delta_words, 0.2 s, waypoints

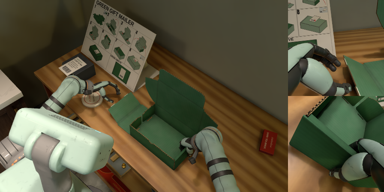R 161 1029 565, 11 98 -14, -58 18 80, 4, tips 9 39 103, 17 54 104, 3 57 103. L -143 986 838, 63 73 -27, -52 14 -84, 36, tips 13 -15 104, 18 -64 105, 4 -64 105. Base. Camera 1865, -1 76 65, 100 1 0

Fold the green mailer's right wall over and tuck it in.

R left 2 down 6 near 1 tipnear 1 close 4t508527485i499488496m500495499 L right 6 down 13 near 7 tipaway 0t500500500m500500500 B500500500
